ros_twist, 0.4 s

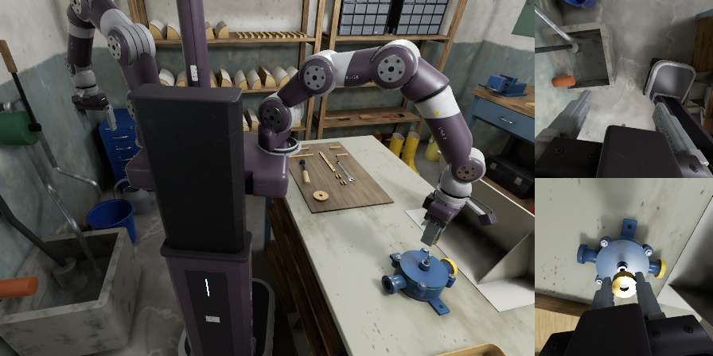R -136 -609 173, 0 0 -100, 70 -71 0, 34. L 237 498 263, 0 0 -100, 0 -100 0, 94. Base. Camera -704 -206 716, 82 6 -56, 8 -100 2

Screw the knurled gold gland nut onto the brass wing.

right_twist: {linear: {x: -0.029, y: -0.012, z: -0.071}, angular: {x: 0.00, y: -0.01, z: 0.22}}
right_gripper: {position: 0.024}
left_twist: {linear: {x: 0.000, y: 0.000, z: 0.000}, angular: {x: 0.00, y: 0.00, z: 0.00}}
left_gripper: {position: 0.094}
cmd_vel: {linear: {x: 0.000, y: 0.000}, angular: {z: 0.000}}
